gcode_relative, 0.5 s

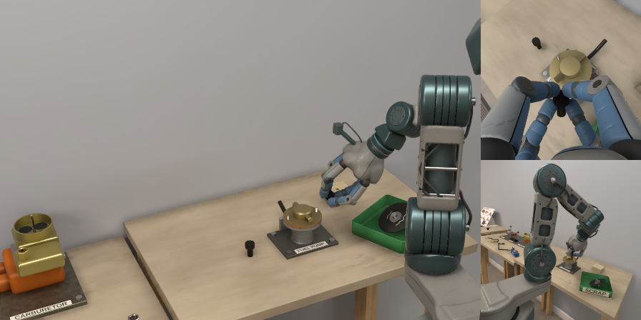R 535 -164 155, 53 34 -78, -23 -82 -52, 17, tips 0 -15 158, 16 0 156, 0 21 158, -20 0 158. Base. Camera -461 1125 1142, 62 -62 -48, -72 -69 -4

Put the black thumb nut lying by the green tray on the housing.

G91 G1 X30.5 Y7.9 Z-1.1 A7.5 B-19.2 C2.0 S2.4
M100 (thumb) -1.0 -0.7 0.0
M100 (middle) -1.0 0.0 0.9
